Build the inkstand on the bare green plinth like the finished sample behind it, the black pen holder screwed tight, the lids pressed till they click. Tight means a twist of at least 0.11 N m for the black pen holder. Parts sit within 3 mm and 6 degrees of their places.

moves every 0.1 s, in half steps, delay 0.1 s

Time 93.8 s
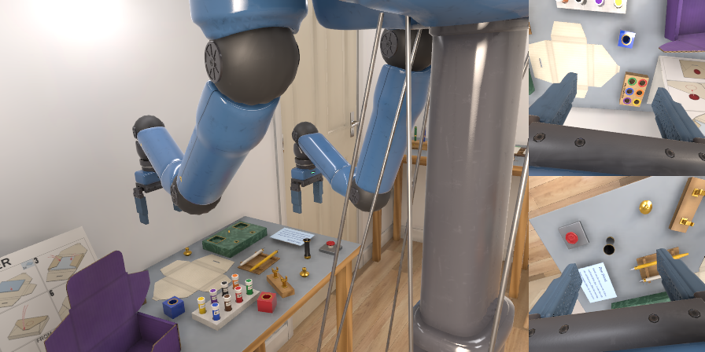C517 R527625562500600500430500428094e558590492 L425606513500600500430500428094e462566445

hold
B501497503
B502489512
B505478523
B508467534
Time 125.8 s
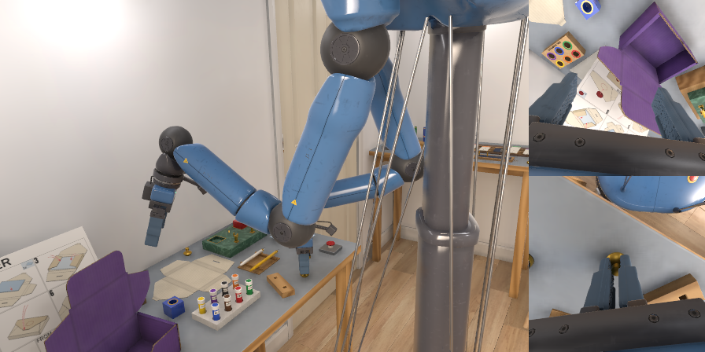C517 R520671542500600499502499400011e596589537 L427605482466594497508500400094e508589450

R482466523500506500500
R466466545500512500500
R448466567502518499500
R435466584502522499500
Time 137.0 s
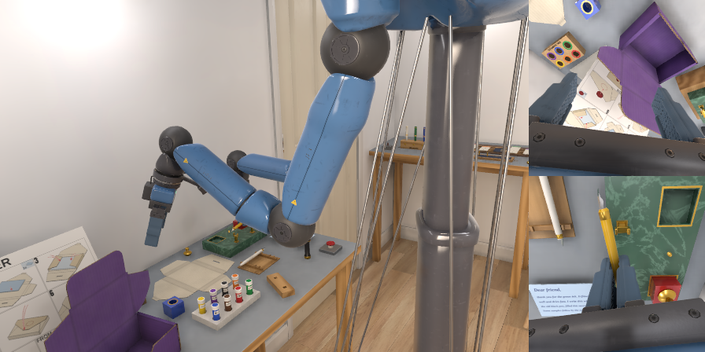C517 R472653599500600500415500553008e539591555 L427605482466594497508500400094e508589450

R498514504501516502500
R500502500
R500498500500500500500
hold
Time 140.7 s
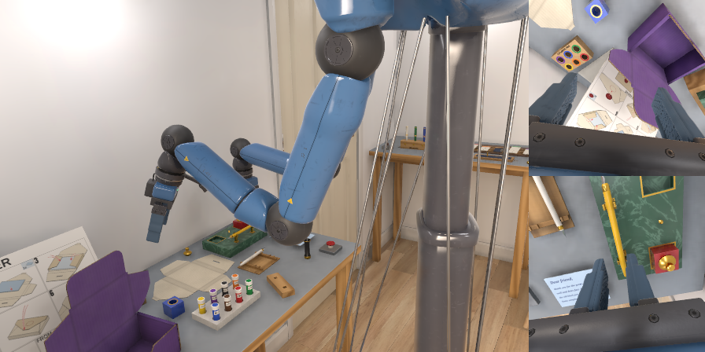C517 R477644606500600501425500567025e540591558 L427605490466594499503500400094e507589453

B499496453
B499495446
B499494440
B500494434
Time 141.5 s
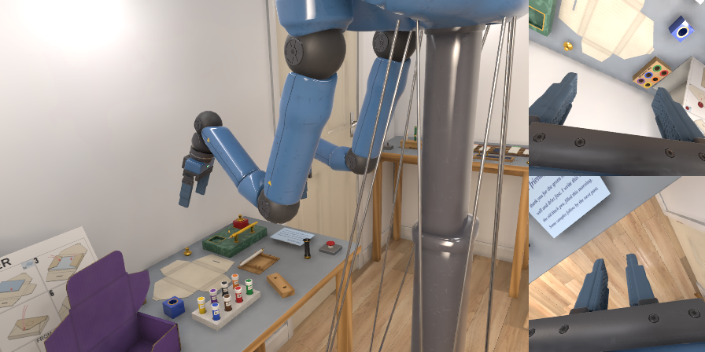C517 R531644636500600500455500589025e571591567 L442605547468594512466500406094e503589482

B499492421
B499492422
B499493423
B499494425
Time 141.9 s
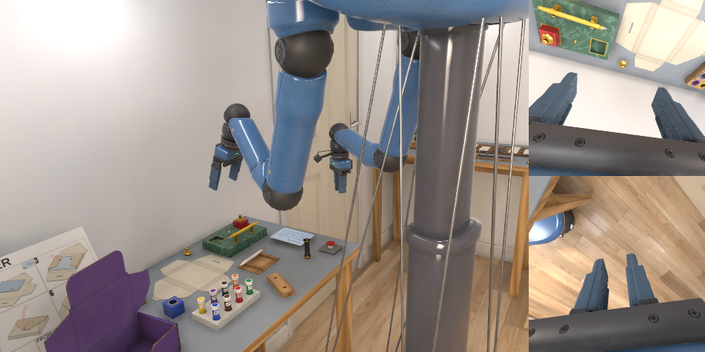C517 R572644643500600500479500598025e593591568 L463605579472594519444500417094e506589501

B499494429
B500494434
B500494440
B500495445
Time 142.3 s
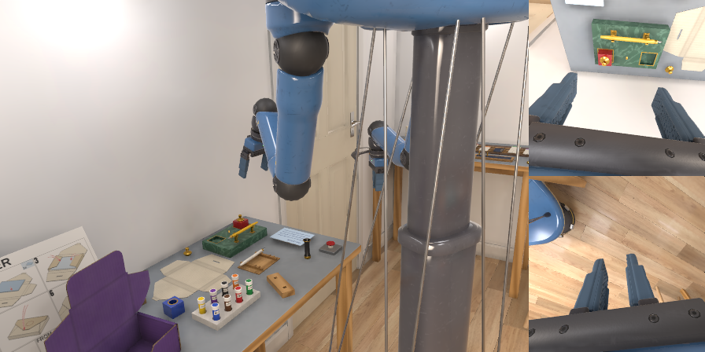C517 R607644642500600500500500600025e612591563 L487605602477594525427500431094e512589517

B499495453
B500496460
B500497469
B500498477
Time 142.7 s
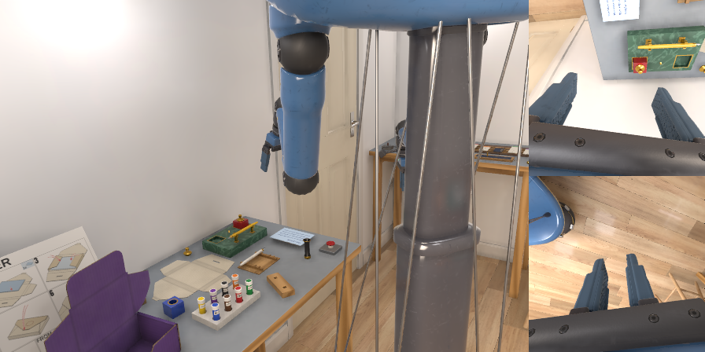C517 R630644637500600500514500599025e624591557 L506605614480594528418500442094e519589527

B500499487
hold
hold
hold
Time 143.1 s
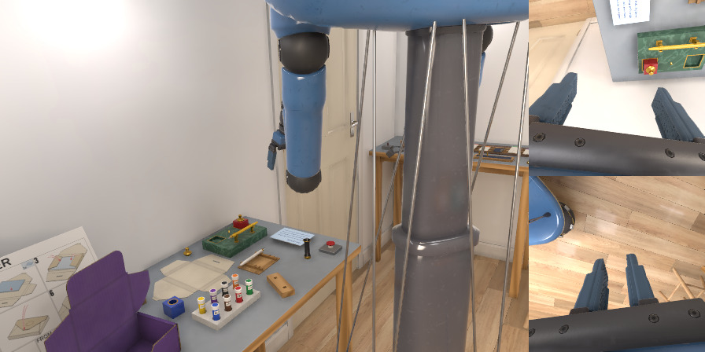C517 R635644635500600500517500599025e628591555 L510605616481594528417500445094e521589530

hold
R502500499
hold
hold
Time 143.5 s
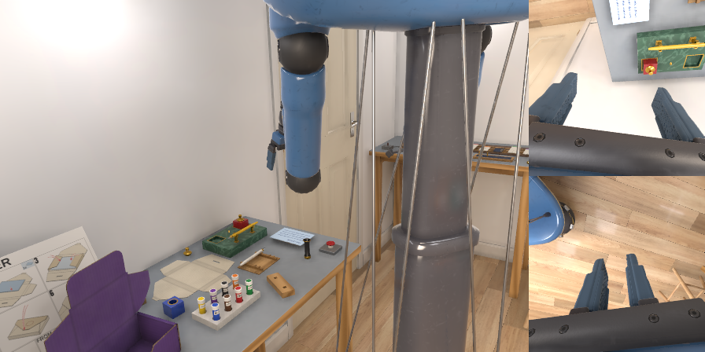C517 R635644635500600500517500599025e628591556 L510605616481594528417500445094e521589530

hold
L498500497500498500472
L489506486499494498500
L476514468498488497500
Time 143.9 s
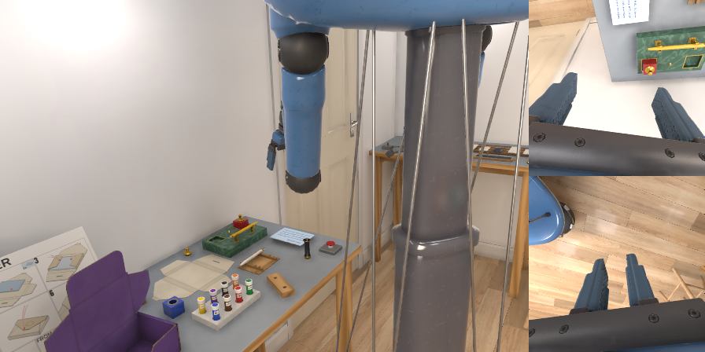C517 R635644635500600500517500599025e628591555 L509605616481594528417500444094e521589530

L457524442498476494500
L439534418496464491500
L428542404494458492500
L424544399494456495500
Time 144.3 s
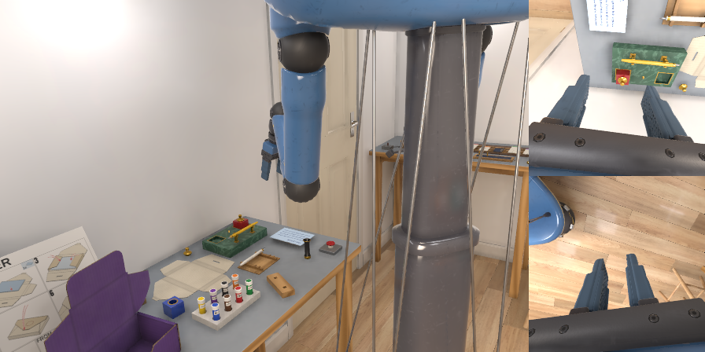C517 R635644635500600500517500599025e628591555 L498612601481596521431503428066e519592521

L423542400494454495500
L423540400494454495500
L421540402495454496500
L420540403496456498500
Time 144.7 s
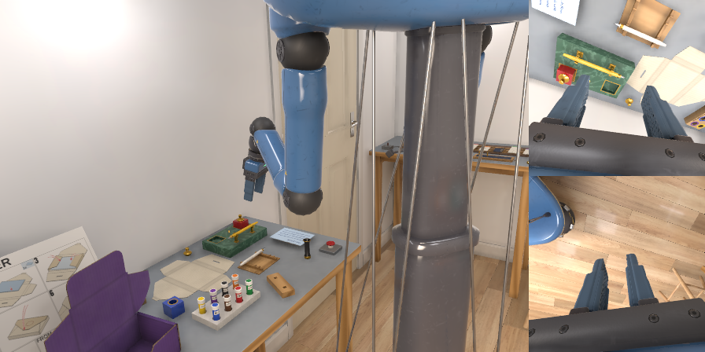C517 R635644635500600500517500599025e628591555 L481621579480597510460502408066e518595505

L418538401496454501500
L418536401496454501500
L417536402494454502500
L417534402495454504500
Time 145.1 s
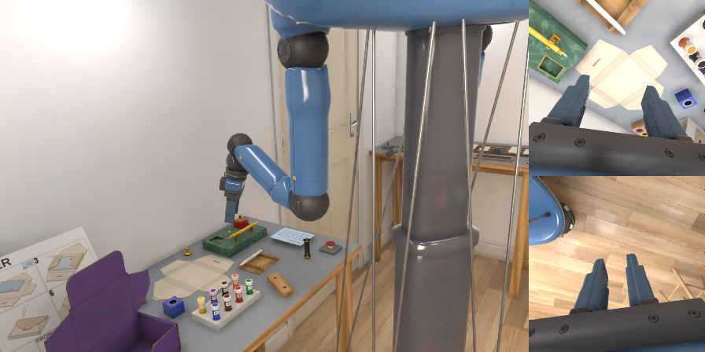C517 R635644635500600500517500599025e628591555 L464630557480598501494500400066e522596496

L419534398496452505500
L420534397495452506500
L422532396496452508500
L424530395496452511500
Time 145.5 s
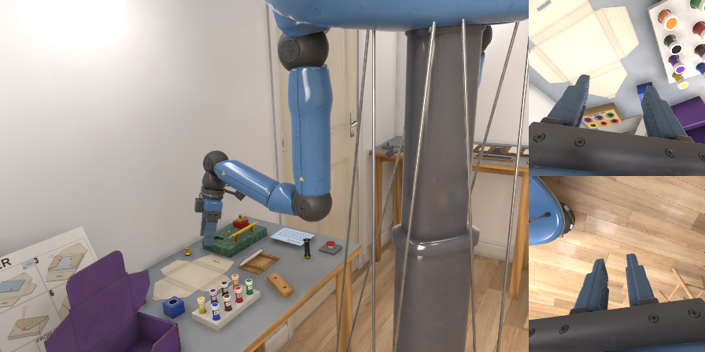C517 R635644635500600500517500599025e628591555 L446638534478597490531497405066e523596495

L427532392496452511500
L428536394496452511500
L436554408496458511500
L450570427496468511500
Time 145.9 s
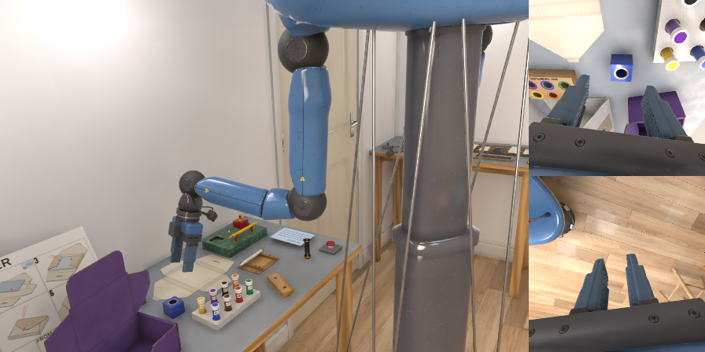C517 R635644635500600500517500599025e628591555 L431646511477595480563499422066e520596497

L470562457498480507500
L487546482
L495524496
hold
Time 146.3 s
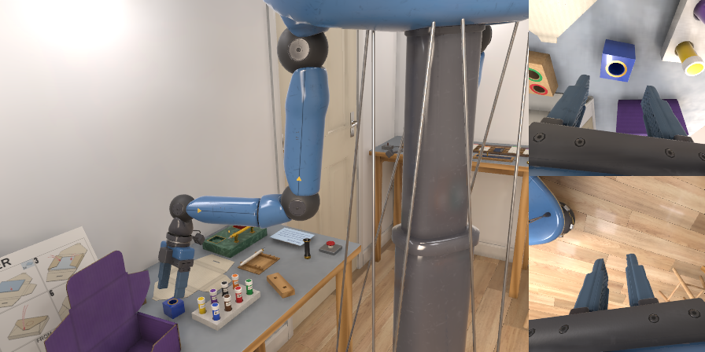C517 R634644635500600500517500599025e628591555 L425658503477594476572500431066e516595498

hold
hold
L497512502
L496526505498500501500
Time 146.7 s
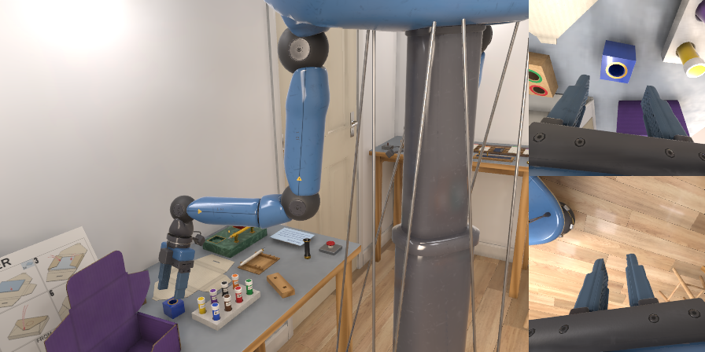C517 R635644635500600500517500599025e628591555 L425659503476594476572500431066e516595498

L498534504
L500540503
L501536502
L501528502
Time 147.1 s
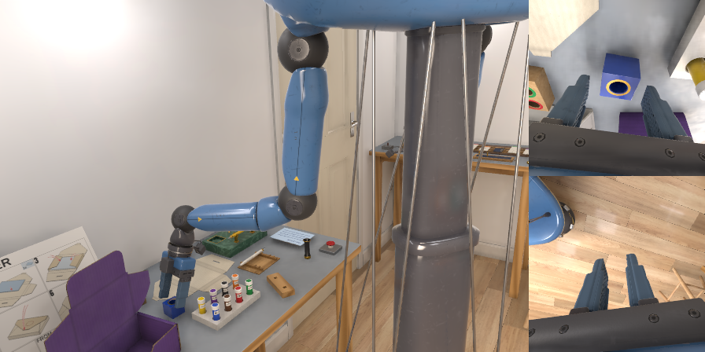C517 R635644635500600500517500599025e628591555 L425667504476594475572500431066e515595498

L500514500
hold
hold
L500500500500500500464
hold
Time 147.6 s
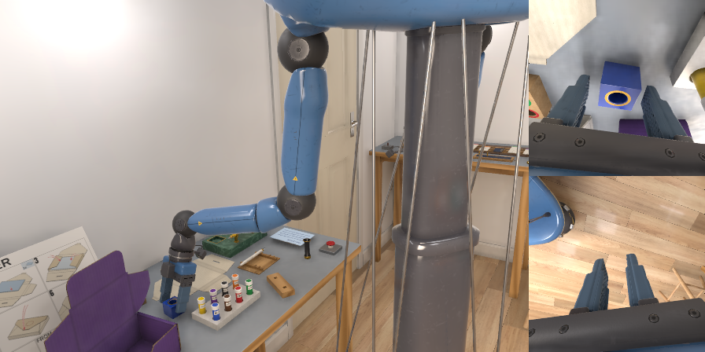C517 R635644635500600500517500599025e628591555 L425670504476594475572500431066e514595499

hold
hold
hold
hold
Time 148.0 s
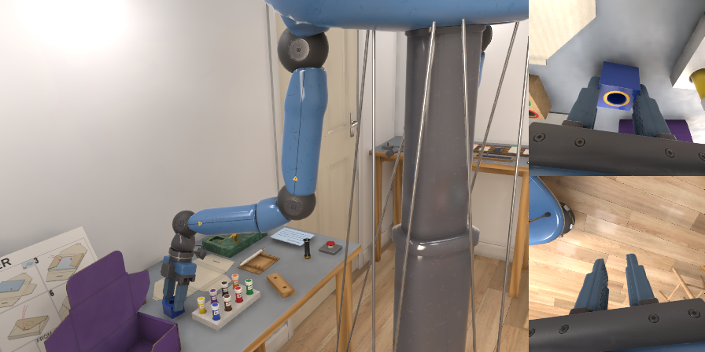C517 R635644635500600500517500599025e628591555 L425670504476594475572500431042e514595499

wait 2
L500484500
L500470507500502500500
L507470532502514496500
L515474564504528495500
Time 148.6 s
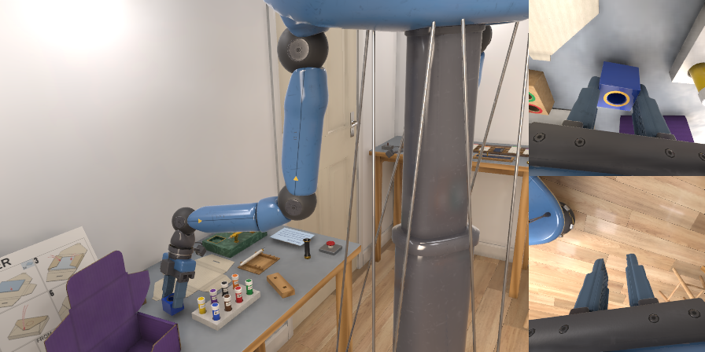C517 R635644635500600500517500599025e628591555 L425666505476594475572500430041e514595499

L522478596504542492500
L526482618504552492500
L526482631504558492500
L527480632505558494500
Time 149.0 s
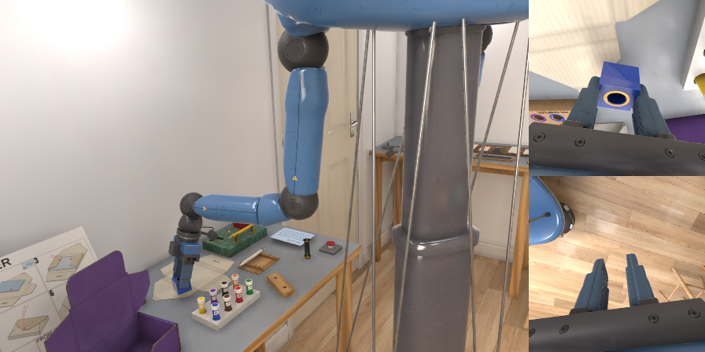C517 R635644635500600500517500599025e628591555 L430661528475596486543498410041e515595500

L526478631505558496500
L526476631504556499500
L527478630504556499500
L527480632504558502500
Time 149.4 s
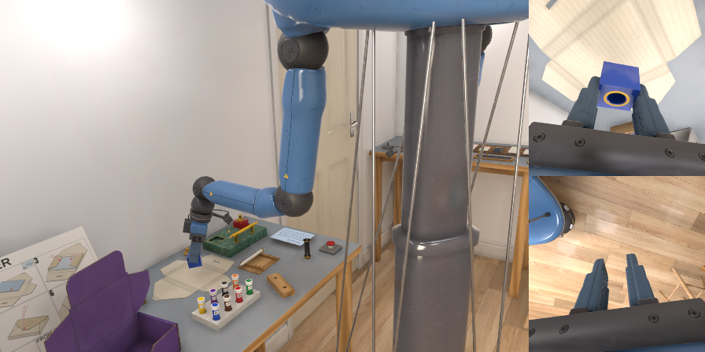C517 R635644635500600500517500599025e628591555 L435657553474596498505500400041e512595504

L528486634504558505500
L530492633505558506500
L529502626505554506500
L527510612503550508500
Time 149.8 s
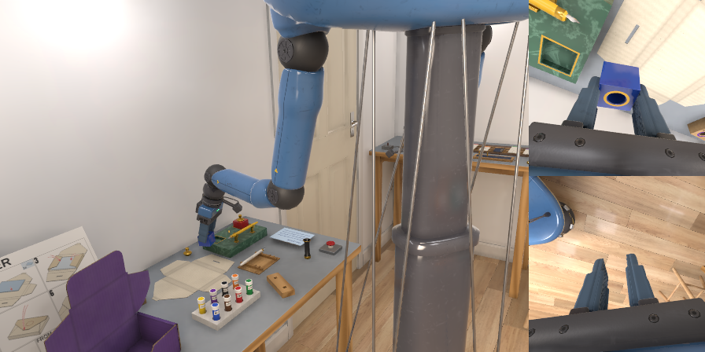C517 R635644635500600500517500599025e628591555 L441654583473595512462501407041e507593514

L519516578503536508500
L510520543502520503500
L503514518501508502500
hold
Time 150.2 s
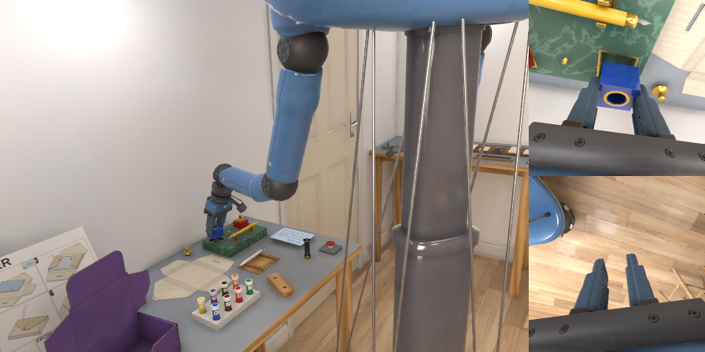C517 R635644635500600500517500599025e628591555 L445658601474594521438500422041e504590523

hold
hold
L502508499
L503516498
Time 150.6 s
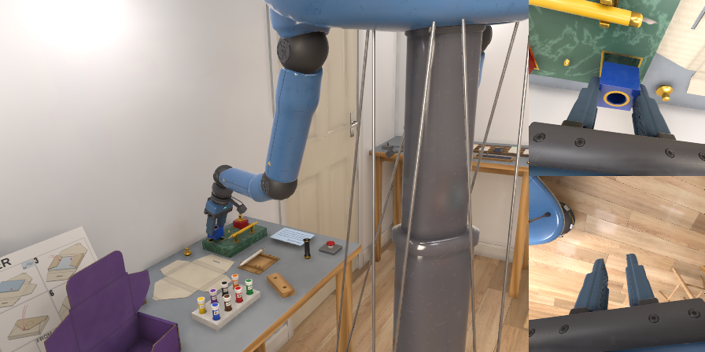C517 R635644635500600500517500599025e628591555 L445658601473594522438500422041e504590523

L502518496
L500518497
L502514499
L500510500
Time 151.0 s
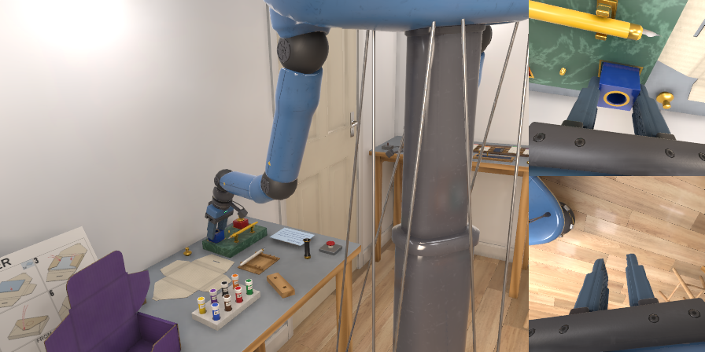C517 R635644635500600500517500599025e628591555 L446663601473594521438500422041e504590523

L500506500
hold
hold
L502500499500500500513
hold
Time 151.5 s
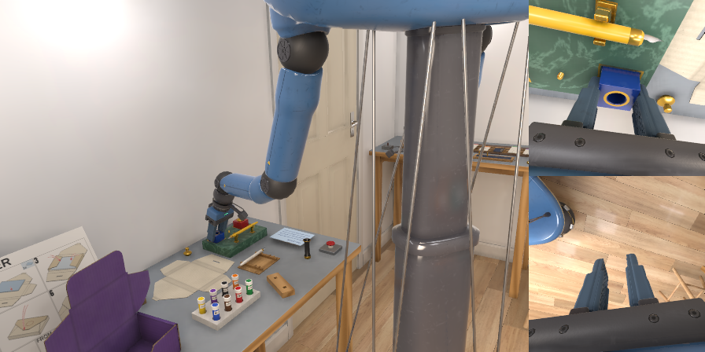C517 R635644635500600500517500599025e628591555 L446664601473594521438500422041e504590523

hold
L500500500
L500492500
L500476500
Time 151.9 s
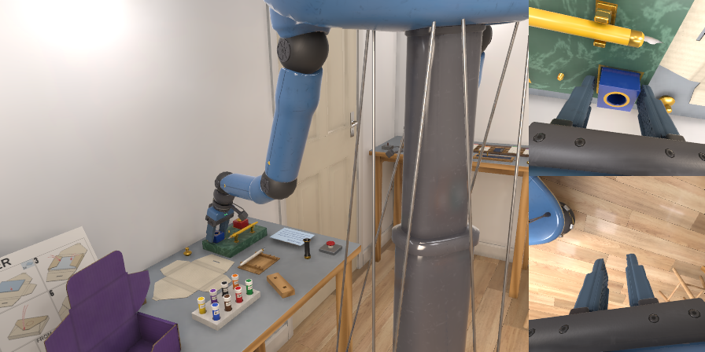C517 R635644635500600500517500599025e628591555 L446664601473594521438500422054e504590523

L492462493499500498500
L479454486496502498500
L458460474495504496480
L431474462494508492500
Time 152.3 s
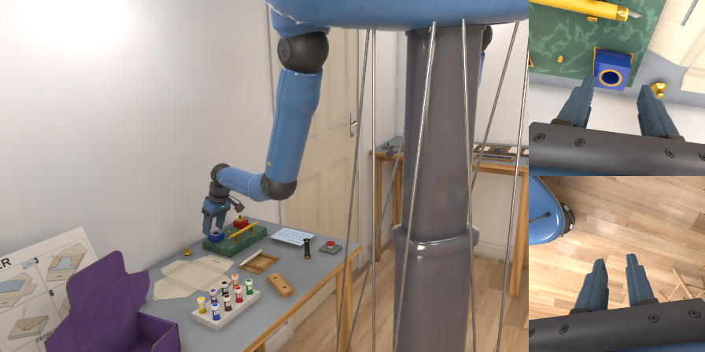C517 R635644635500600500517500599025e628591555 L443656599474594520437499422054e504590522

L414496459493510490500
L410516467494510492500
L429528478496508495500
L459532488498504497500
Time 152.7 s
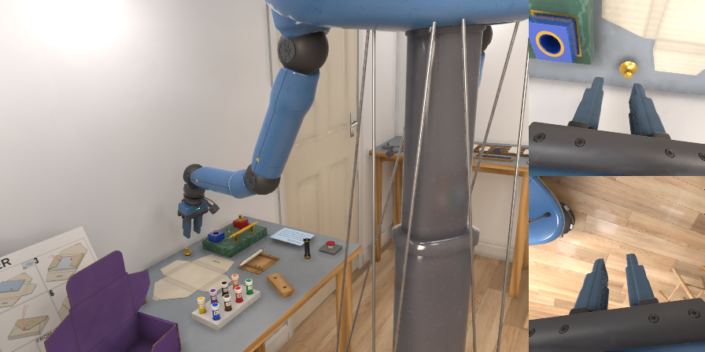C517 R635644635500600500517500599025e628591555 L424656591482597518432500427034e493586525

L485524496
hold
hold
L502498499
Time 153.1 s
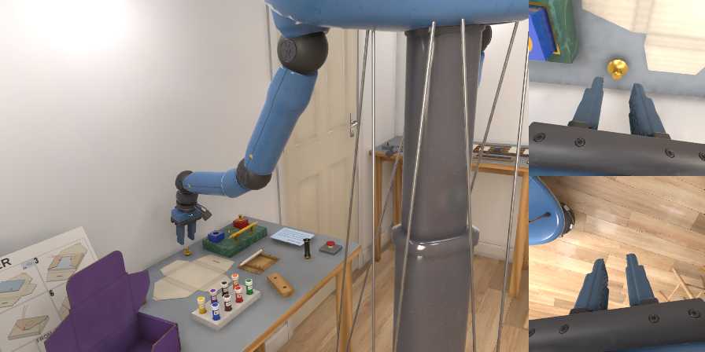C517 R635644635500600500517500599025e628591555 L421660590483597517431500428034e488583527

hold
L500512500
L500530503498500501500
L500540503
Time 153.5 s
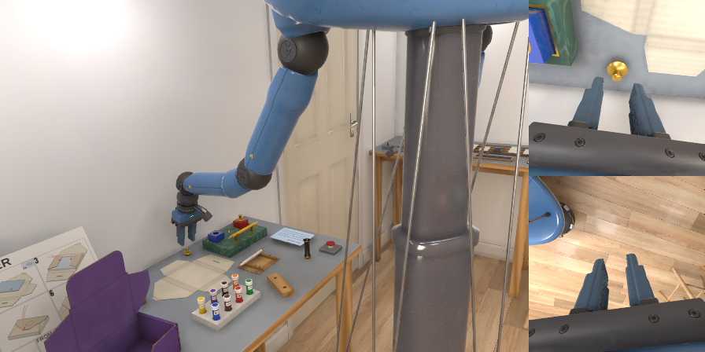C517 R635644635500600500517500599025e628591555 L421662590483597517431500428034e488583527

L501542502
L503532500
L500512500
hold
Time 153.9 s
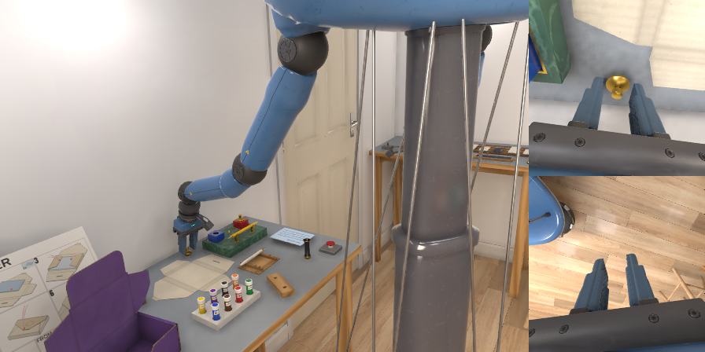C517 R635644635500600500517500599025e628591555 L421670590482597516431499428034e485581531

hold
L502500499500500500466
hold
hold
hold
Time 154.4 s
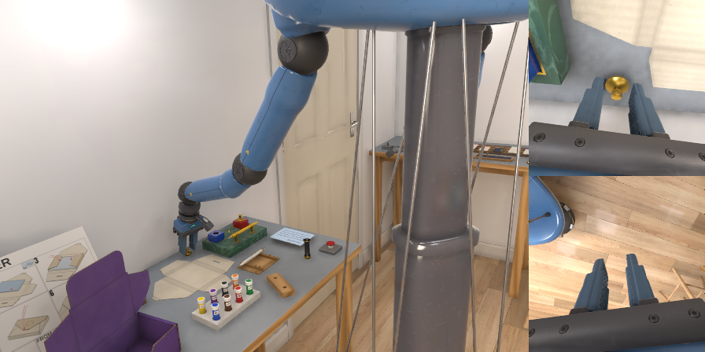C517 R635644635500600500517500599025e628591555 L421670590482597516431499428026e485581531

hold
hold
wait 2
L500484500
L504466502500502500500
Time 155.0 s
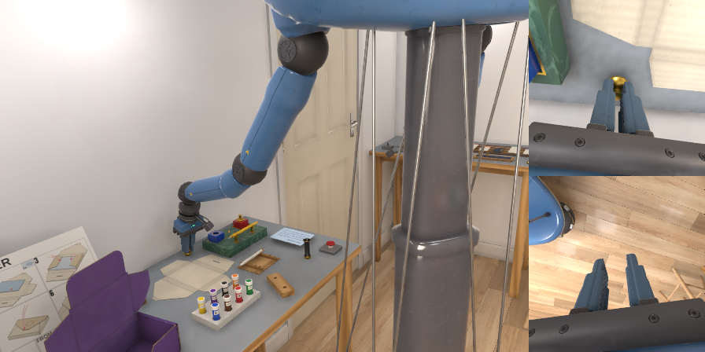C517 R635644635500600500517500599025e628591555 L421670590482597516431499428012e485581531

L514448509500504500500
L529434518500506500500
L552426526500512500500
L573430530500516500500
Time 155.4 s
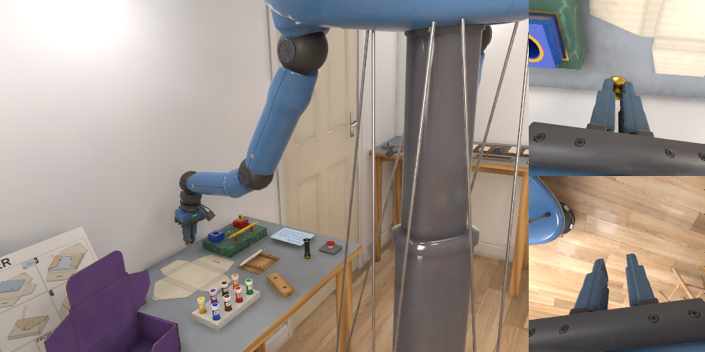C517 R634644635500600500517500599025e628591555 L424659592483597517429499430012e490584528

L587456532500516500500
L589488528499514498500
L563512518499510498500
L532522509
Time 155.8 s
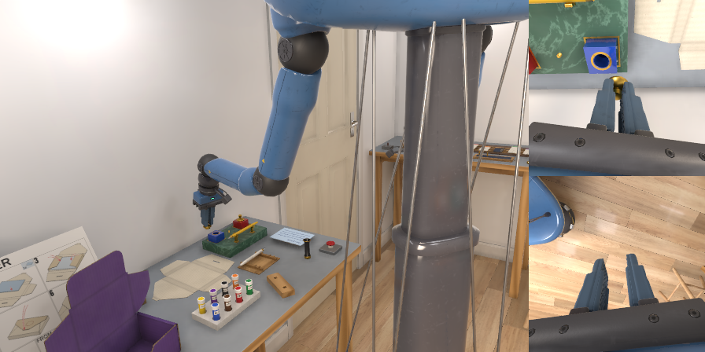C517 R635644635500600500517500599025e628591555 L442650599484597518421499438012e500588525

L511518502
hold
hold
hold
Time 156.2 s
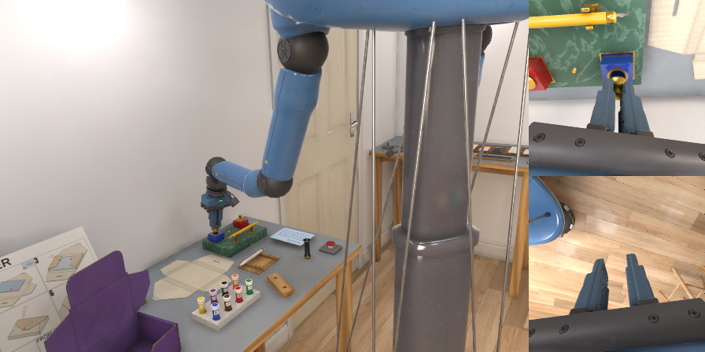C517 R635644635500600500517500599025e628591555 L446653600485597519420499440012e502589524

L500508500503500500500
L498518501
L500524500
L500524500
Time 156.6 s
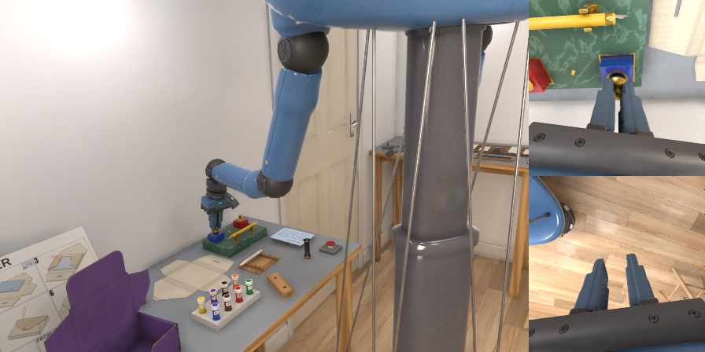C517 R635644635500600500517500599025e628591555 L446655600485597520420500440012e501589524

L500524500
L500526500
L499534498
L500538497
